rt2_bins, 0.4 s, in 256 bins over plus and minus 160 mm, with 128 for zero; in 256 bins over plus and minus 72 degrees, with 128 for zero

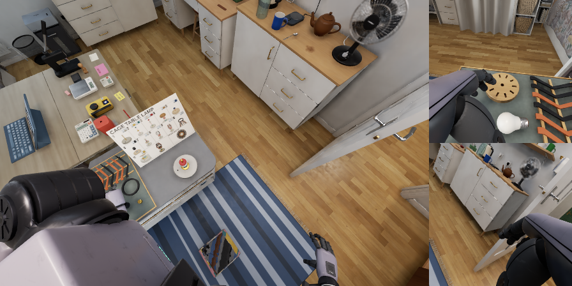R 387 -375 158, 21 12 -97, 91 34 23, 96, tips 15 -12 123, 26 106 124, 5 106 125, -16 106 122, -40 102 103. L -150 485 118, 8 60 -80, 95 20 24, 96, tips 15 34 110, 28 -126 110, 5 -128 111, -18 -128 107, -44 -120 88. Base. Head 44 67. Camera 202 40 1008, 28 27 -92, 69 -72 0

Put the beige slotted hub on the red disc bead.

0 128 128 128 128 128 128 0 128 128 128 128 128 128 128 128 128 128 128 128 128 128 128 84 138 118 117 152 82 0 128 128 128 128 128 128 128 128 128 128 128 128 128 128 128 128 128 128 128 128
